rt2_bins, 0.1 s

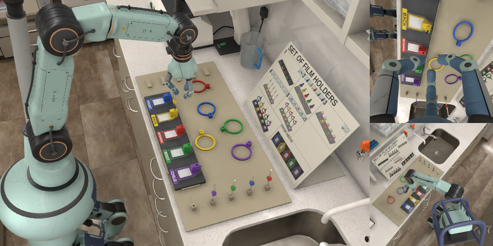R 414 68 184, 0 3 -100, 96 -30 -1, 26, tips 0 -21 146, 18 11 146, -18 10 147. Base. Camera 145 -868 1086, 19 65 -74, 96 -29 -1

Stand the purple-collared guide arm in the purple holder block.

0 133 108 126 128 128 128 208 128 128 128 128 128 128 128 128 128 128 128 128
